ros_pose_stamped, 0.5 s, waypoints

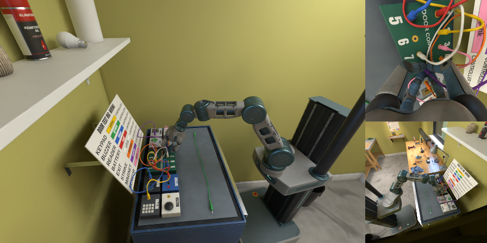R 697 -139 1033, 40 -16 -90, 35 -89 31, 10, tips 0 -13 158, 15 0 158, 0 16 159, -13 0 159. Base. Camera 771 561 1676, -19 -81 -55, -97 23 -1
pose: {position: {x: 0.6967, y: -0.1389, z: 1.0328}, orientation: {x: 0.953, y: 0.205, z: 0.185, w: 0.123}}
gripper: {position: 0.0096}
thumb: {thumb_x: 0.0000, thumb_y: -0.0131, thumb_z: 0.1583}
index: {index_x: 0.0152, index_y: 0.0000, index_z: 0.1578}
middle: {middle_x: 0.0000, middle_y: 0.0155, middle_z: 0.1587}
ring: {ring_x: -0.0134, ring_y: 0.0000, ring_z: 0.1585}
base: {forward: 0.0000, left: 0.0000, turn_left: 0.000}

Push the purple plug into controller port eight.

pose: {position: {x: 0.6971, y: -0.1392, z: 1.0322}, orientation: {x: 0.953, y: 0.205, z: 0.185, w: 0.123}}
gripper: {position: 0.0000}
thumb: {thumb_x: 0.0000, thumb_y: 0.0189, thumb_z: 0.1365}
index: {index_x: -0.0257, index_y: 0.0000, index_z: 0.1241}
middle: {middle_x: 0.0000, middle_y: -0.0291, middle_z: 0.1230}
ring: {ring_x: 0.0287, ring_y: 0.0000, ring_z: 0.1227}
